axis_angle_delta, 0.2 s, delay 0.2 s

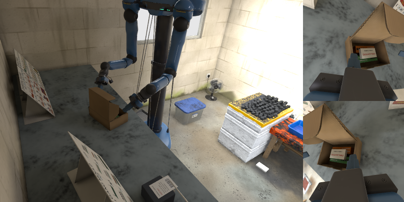R 530 -197 976, 69 26 -67, 5 -95 -31, 0. L 605 90 975, 48 -56 -67, -50 -81 31, 0. Base. Camera 1529 713 1739, -77 -36 -52, -46 88 8

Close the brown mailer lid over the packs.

right position: 2.2 -4.9 3.7; rotation: 0.25 0.97 -0.04 8.5
left position: 4.3 3.2 3.7; rotation: 0.27 0.96 -0.05 8.8; gripper: 0.0
base: 0.0 0.0 0.0
